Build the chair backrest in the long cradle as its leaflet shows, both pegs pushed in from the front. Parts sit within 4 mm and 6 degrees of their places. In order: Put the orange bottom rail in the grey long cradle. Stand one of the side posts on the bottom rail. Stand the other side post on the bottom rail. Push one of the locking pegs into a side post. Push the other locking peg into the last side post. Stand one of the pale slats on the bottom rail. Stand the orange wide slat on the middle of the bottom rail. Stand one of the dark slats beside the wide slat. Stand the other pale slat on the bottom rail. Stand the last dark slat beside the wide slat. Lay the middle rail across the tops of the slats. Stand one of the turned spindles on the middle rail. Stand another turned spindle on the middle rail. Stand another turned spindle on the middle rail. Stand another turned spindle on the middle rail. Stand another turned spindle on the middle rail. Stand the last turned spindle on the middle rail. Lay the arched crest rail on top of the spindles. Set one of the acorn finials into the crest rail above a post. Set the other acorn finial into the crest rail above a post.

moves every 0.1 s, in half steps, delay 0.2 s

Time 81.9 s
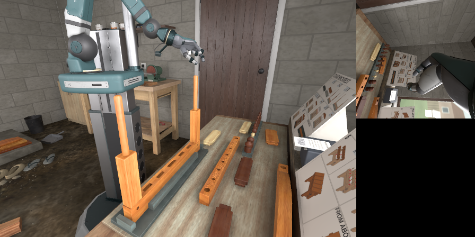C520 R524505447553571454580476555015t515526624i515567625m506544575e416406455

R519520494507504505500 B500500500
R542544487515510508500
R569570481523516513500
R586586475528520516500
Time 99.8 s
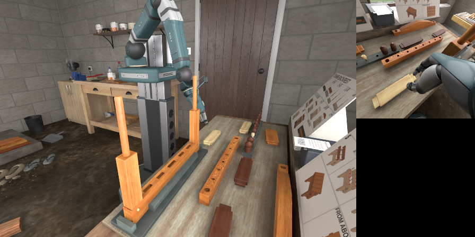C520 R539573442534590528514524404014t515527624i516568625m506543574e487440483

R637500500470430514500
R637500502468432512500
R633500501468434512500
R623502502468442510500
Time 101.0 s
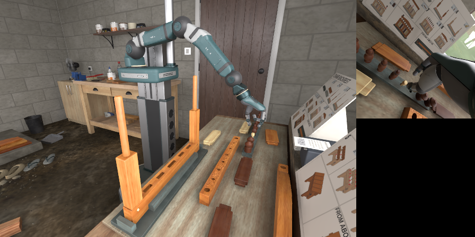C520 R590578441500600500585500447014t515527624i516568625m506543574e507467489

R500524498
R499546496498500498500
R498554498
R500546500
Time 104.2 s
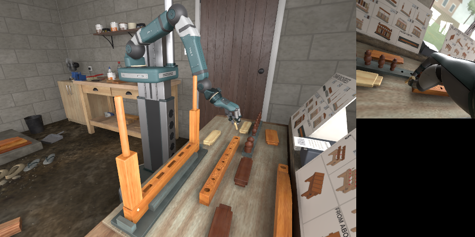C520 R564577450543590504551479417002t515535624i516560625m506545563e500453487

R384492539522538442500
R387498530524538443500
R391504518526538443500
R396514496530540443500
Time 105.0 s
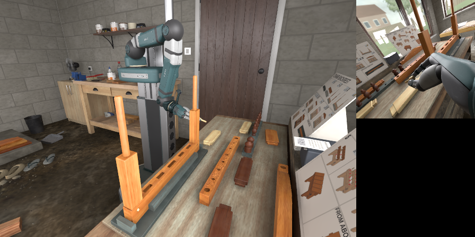C520 R521577453593533485483504402002t515535624i516560625m506545563e494477470

R425552412540546453500
R435548413536542456500
R448542423533536460500
R469528442526524471500
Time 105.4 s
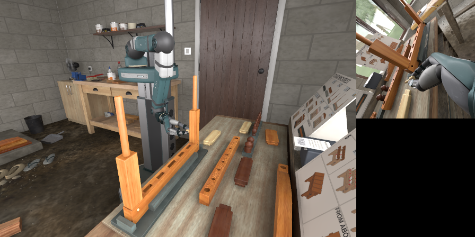C520 R506586435592507461462541417002t515535624i516560625m506545563e483488460

R491516462518514482500
R499506480511506491500
R499502494504502499500
Rt503512496
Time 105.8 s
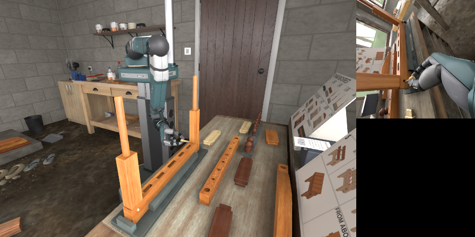C520 R503590426587499450460559430002t515535624i516560625m506545563e479489458

R498500500
R500500500502500500500
R502498498508502499500
R502498498515504496500
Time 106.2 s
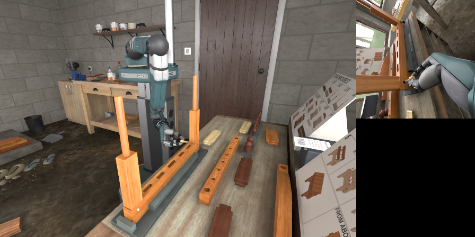C520 R503590426587500450460559430002t516535624i516560625m506545563e479489458

R504496497517504496500
R504496497517504496500
R509498493512502498500
R513500492508500497500
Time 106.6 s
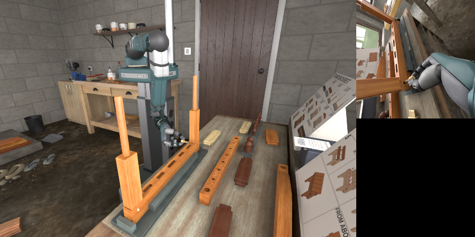C520 R503590425585503448460568438002t516535624i516560625m506545563e479484458

R511498493504500499500
hold
R500500500
hold
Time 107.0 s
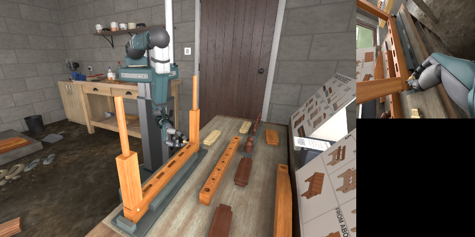C520 R505590424585505448460571441002t516535624i516560625m506545563e480482459

R502500500
R511500495504502497500
R521500491511502493500
R526500487511502493500
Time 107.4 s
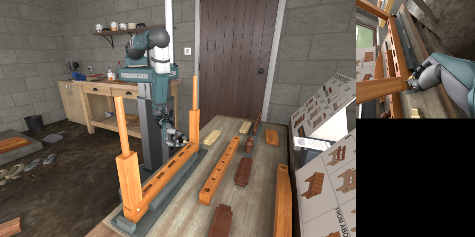C520 R506590423585504448461572442002t516535624i516560625m506545563e480481459

R526500485509500495500t501509497i501491497
R515500490t500503499i500497499
Rt500499500i500501500
R502500498500500500500t500497500i500503500
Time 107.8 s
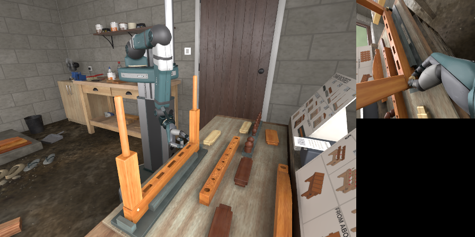C520 R511590421585505447463577447003t516535624i516560625m506545563e482479460

Rt500494500i500505500
Rt500488501i500509500m500499505
Rt499487501i500507500m500499504
Rt499487501m500499509
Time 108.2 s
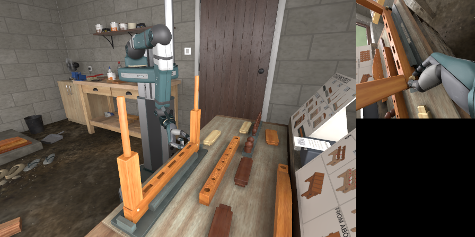C520 R511590421585504447463577447009t516532623i516566625m506545564e482479460

Rt498490500m500500506
Rm500500506
Ri499500500
Rt499498500m500500503
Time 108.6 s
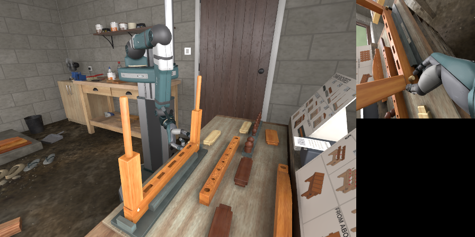C520 R511590421585504447463577447022t515520624i516570625m506543572e482479460

Rt500500501m500501503
Rt500501501
Rt500502501
Rt500503500
Rt500504500m499500501
R491500505t500504499
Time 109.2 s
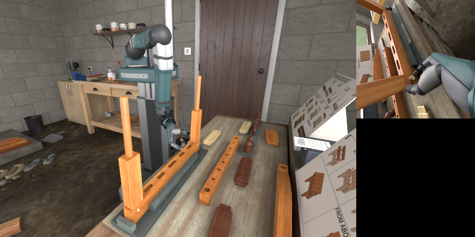C520 R511590421585504447463577447023t515519625i515570625m506544575e482479460

R476498513500502502500t500505499
R471486524497500506500m500500499
R476468533494494513500t500499500i500502500
R492472543490482527500t500495500i500504500
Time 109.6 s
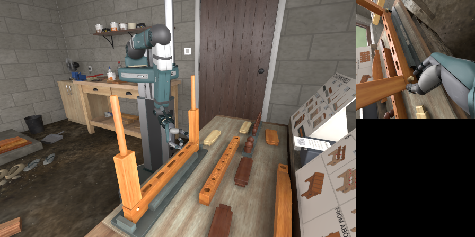C520 R507589424585506447462576447018t515524624i515570625m506544576e481478460

R511490554484466542500
R524504564479456550500
R528508566479452552500
R530508566479450552500
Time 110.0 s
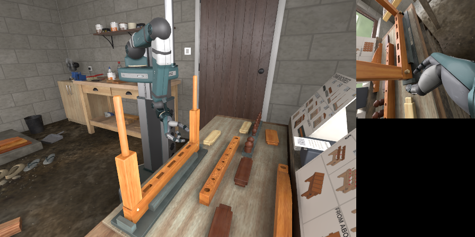C520 R508586435590525464456557431024t515519624i515574625m506544575e483472462

R530508566477448551500
R530508566477446549500
R534506567478444548500
R538504563476440547500
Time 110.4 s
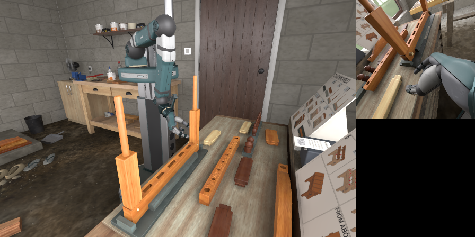C520 R514589450583555491470530409025t515519624i515574625m506544575e489468467

R545500556474438545500
R554496547474436543500
R561490540474436543500
R571482531472434541500
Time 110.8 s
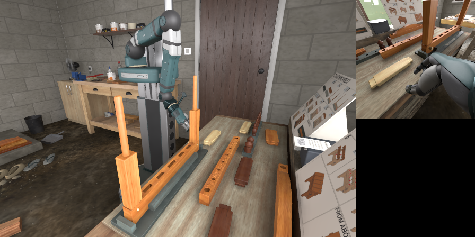C520 R522591462559580511508508401025t515519624i515574625m506544575e495461476

R580476521473434539500
R585474515473434537500
R587472513473434535500
R585474513474436533500
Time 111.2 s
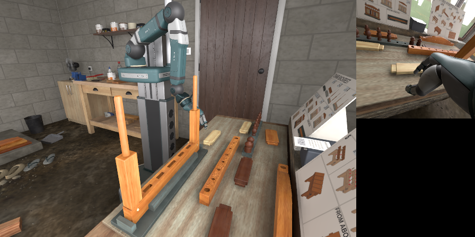C520 R536587467527595514553497415025t515519624i515574625m506544575e498451486

R577478512474440529500
R557496510481454522500
R537516507488472513500
R520522505495486505500
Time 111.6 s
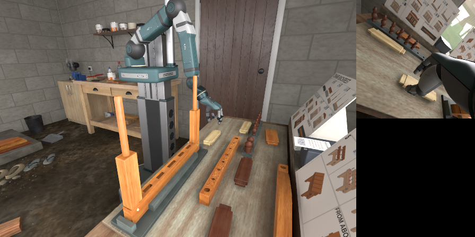C520 R551584468502600502583499445025t515519624i515574625m506544575e501447494

hold
hold
hold
R500504500
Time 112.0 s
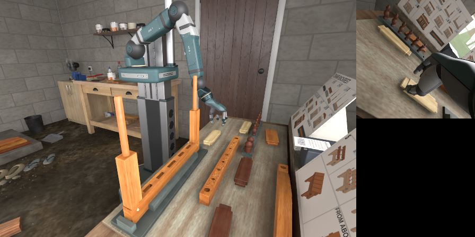C520 R553586469499600500587500450025t515519624i515574625m506544575e503450494

R500526498
R500546498
R500552500
R500546500
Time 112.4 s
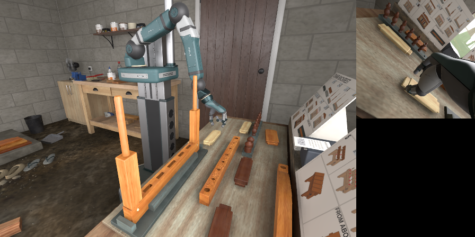C520 R553591468499600500587500450025t515519624i515574625m506544575e505454493

R498528500
R498510500
hold
Rt501505500i500495500
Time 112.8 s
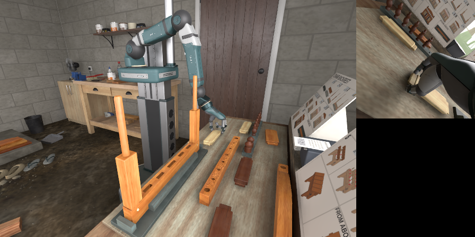C520 R553598468500600500587500450025t515519624i515574625m506544575e507460492

R500502500500500500500i500495500
Rt500505500
Rt500504500i500495500
R498502502500500500500i500495500
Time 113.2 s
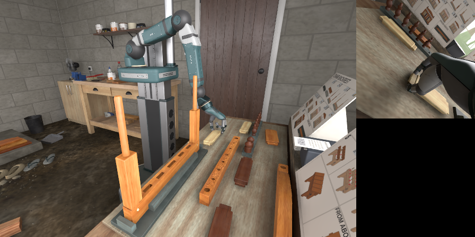C520 R554598468500600499587500450019t515523624i515572625m506543575e507460492

Rt500503500i500494500
Rt500499500i500498499
Rt500507499i501490498m500500499
R498502500t501516496i502482495m500500497
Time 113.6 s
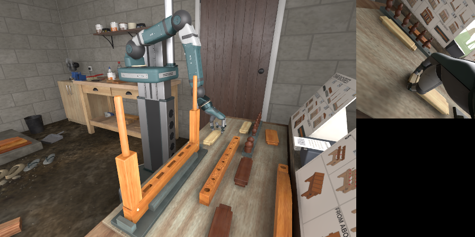C520 R554598469500600499587499450017t515525624i515570626m506543574e507460492

Rt502523493i503477493
Rt502523493m500500497
Rt502524493i504478493m500500497
Rm500500497
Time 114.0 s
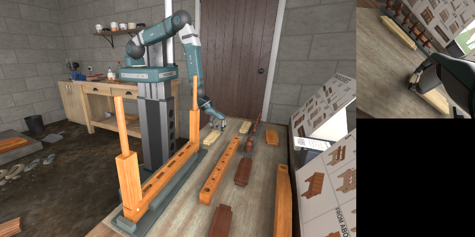C520 R553598469500600499587500450014t515526624i515567625m506544571e507460492

Rm500500497
hold
R500500500502502498500m500500497
R498488500507514495500
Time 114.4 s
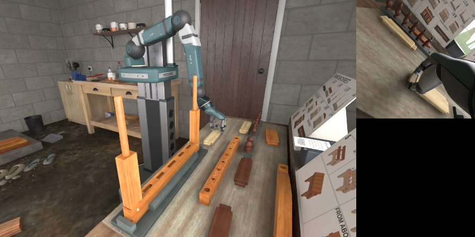C520 R553598468500600499586500450014t515527624i516567625m506544568e507460492

R496476497514526488500m500500497
R495462493520538483500
R493454493525546477500t504523492m500501498
R491452493526548473500
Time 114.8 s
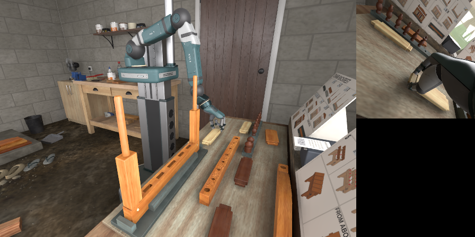C520 R553593468509599508576499436014t514527624i516568625m506544565e505457491

R489452492524548469500
R487452490523546467500
R485452488521544462500
R483454488520542458500
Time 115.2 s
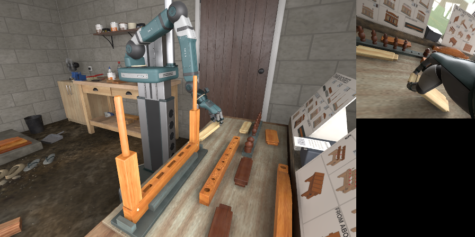C520 R552582467535592518549499413014t515527624i516568625m506545564e501450491

R483454488518538456500
R481456487514534453500
R480460485511532449500
R480462481509528447500
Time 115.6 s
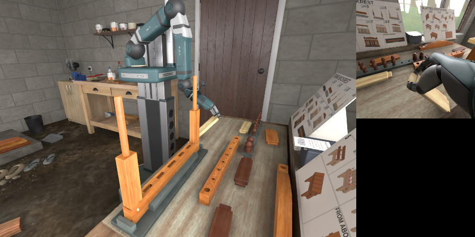C520 R550572464567573515522499402014t515527624i516568625m506545564e499448489

R481462479507526444500
R479446475504522442500
R474430470503520446500
R451428459512522467500
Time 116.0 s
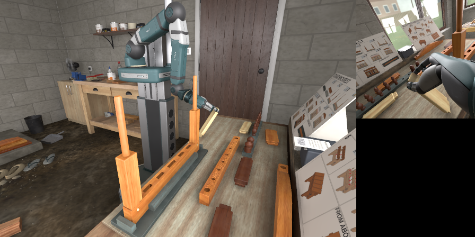C520 R547561459592540503503500400014t516527624i516568625m506545564e499455485

R426438446525528491500
R406454433537532511500
R393466425542534522500
R387468423530534518500
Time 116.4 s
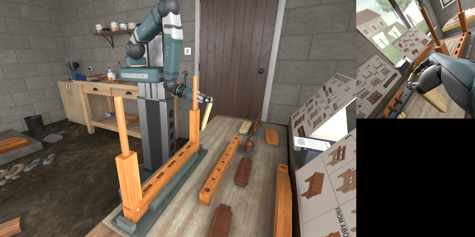C520 R533548448595531490484517403014t516527624i516568625m506545564e487441482

R387466421513534508500
R392466415494532497500
R399466412477530491500
R416466404464526483500
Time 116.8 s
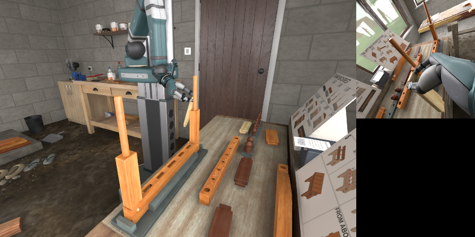C520 R510541431588537472460527412014t516527624i516568625m506545564e469428481

R443470398452522478500
R500490409451510471500
R548514430456498470500
R552532458469494478500
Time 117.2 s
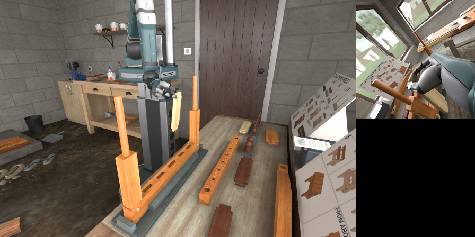C520 R500534411587512452451508413014t516527624i516568625m506545564e466440468

R529540480483496488500
R509528493493498495500
hold
R502502500t504522493m500501499
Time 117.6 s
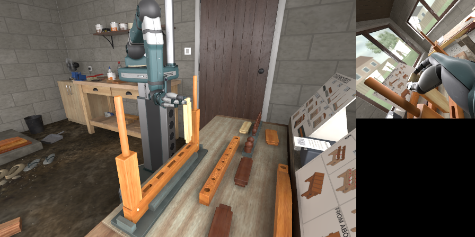C520 R507540405589494454454500411014t516527624i516568625m506545564e472457461

hold
hold
R500504500502500502500
R500506502
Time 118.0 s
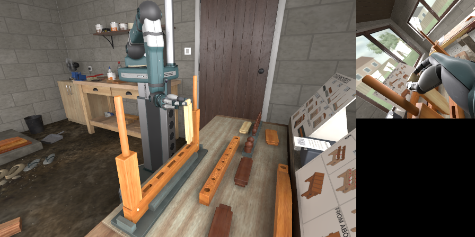C520 R508540405589494454454500411015t517527624i516568625m506546563e472458461

R500508502504500503500
R500510502503500504500
R500510502503500504500
R500508502503500504500
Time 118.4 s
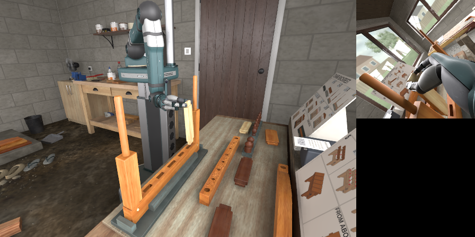C520 R508542405589498454454501411015t517527624i516568625m506546563e472458461

R500504500
hold
R500500500
hold
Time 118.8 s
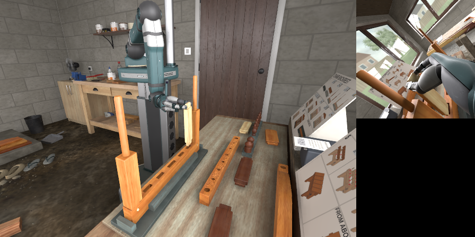C520 R508543405589500454454501411015t517527624i516568625m506546563e472458461

hold
hold
R500500500498500502500
R500500500496500501500t501522493
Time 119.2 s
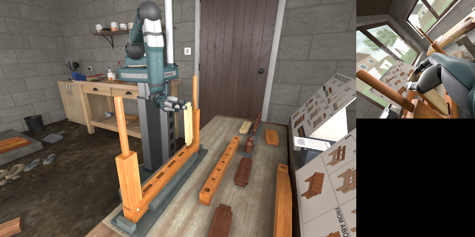C520 R508543406589500454454501411015t517527624i516568625m506546563e472458461

R498500500496500501500
R498500500496500501500
R500498500496500501500
R500498500
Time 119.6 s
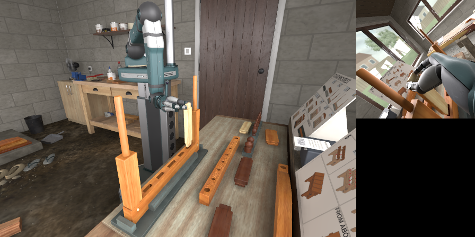C520 R508543405589500454454498411015t516527624i516568625m506546563e472459460

hold
hold
hold
R500502500502500500500
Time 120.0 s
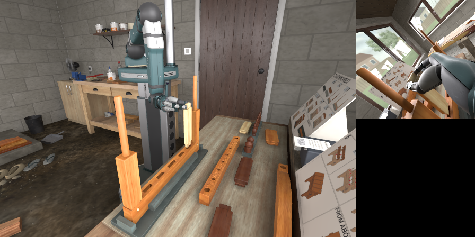C520 R508543405589500454454497411015t516527624i516568625m506546563e472459460

R498504502502500498500
R498504502502500498500
R500510500
R500516500
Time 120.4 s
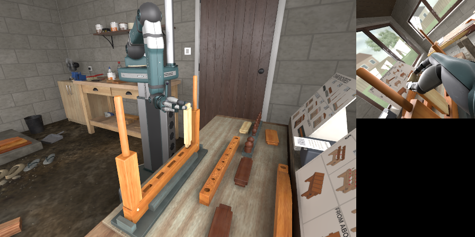C520 R507544406589500454454498411015t516527624i516568625m506546563e472459460

hold
hold
hold
R500496500
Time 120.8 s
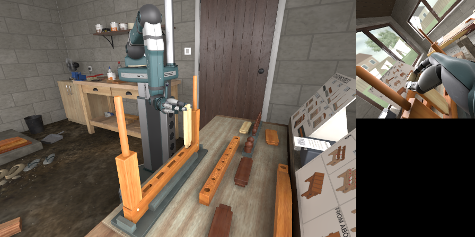C520 R507545405589499454454498411015t518527624i516568625m506546563e472461460

R500488500
R500488500
hold
hold
hold
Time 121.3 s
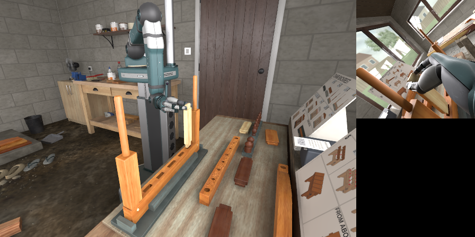C520 R508544405589500454454498411015t517527624i516568625m506546563e472459460

R500498502
R500498502500500498500
R498498500501500496500
R498498500
